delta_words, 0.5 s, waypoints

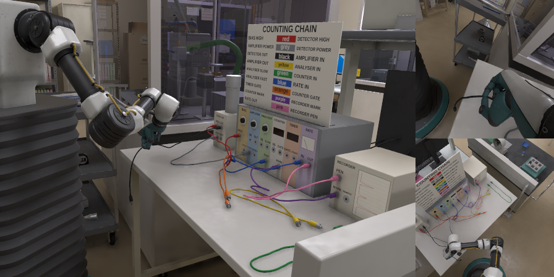R -230 419 1300, -23 97 -9, -37 0 93, 0, tips 17 38 106, 19 51 108, 6 45 63, -10 43 56, -22 42 51. Base. Camera 1266, 1 27 96, 100 -3 0

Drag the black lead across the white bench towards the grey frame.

R right 33 up 71 away 17 tipnear 2 tipleft 6t502505497i501494496m500500500r500500500l501499501 B500500500
